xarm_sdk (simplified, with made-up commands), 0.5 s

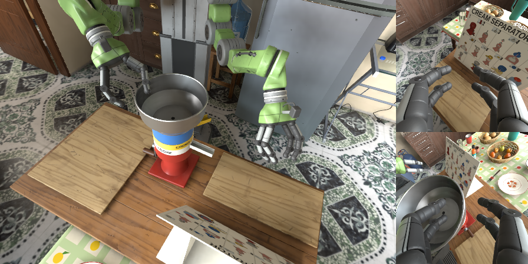R 640 73 397, 37 60 -71, 70 -68 -22, 60, tips 18 -38 146, 18 38 146, -18 37 146, -18 -39 147. L 647 496 299, 62 33 -71, 47 -88 0, 40, tips 18 28 147, 18 -28 147, -18 -28 147, -18 28 147. Base. Camera 1056 337 807, -64 -12 -76, -25 97 5
right.set_servo_cartesian([639.5, 72.7, 397.1, -163.1, -42.1, 34.0])
right.set_gripper_position(401)
right.move_thumb(18.4, -37.7, 146.4)
right.move_index(18.4, 37.9, 146.5)
right.move_middle(-18.4, 37.4, 146.3)
right.move_ring(-18.4, -38.6, 146.7)
left.set_servo_cartesian([647.3, 496.4, 298.8, 179.8, -44.6, 28.3])
left.set_gripper_position(271)
left.move_thumb(18.3, 28.3, 146.7)
left.move_index(18.4, -28.0, 146.9)
left.move_middle(-18.4, -28.0, 146.5)
left.move_ring(-18.4, 27.9, 146.6)
base.move(0.0, 0.0, 0.0)

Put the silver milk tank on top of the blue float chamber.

right.set_servo_cartesian([632.0, -29.4, 408.6, -176.7, -44.6, 34.5])
right.set_gripper_position(403)
right.move_thumb(18.4, -37.5, 146.2)
right.move_index(18.4, 37.8, 146.1)
right.move_middle(-18.4, 37.5, 146.2)
right.move_ring(-18.4, -38.2, 146.7)
left.set_servo_cartesian([646.6, 495.9, 300.1, 179.8, -44.7, 28.3])
left.set_gripper_position(270)
left.move_thumb(18.3, 28.2, 146.7)
left.move_index(18.4, -27.8, 146.9)
left.move_middle(-18.4, -28.1, 146.5)
left.move_ring(-18.4, 28.1, 147.3)
base.move(0.0, -0.1, 0.0)
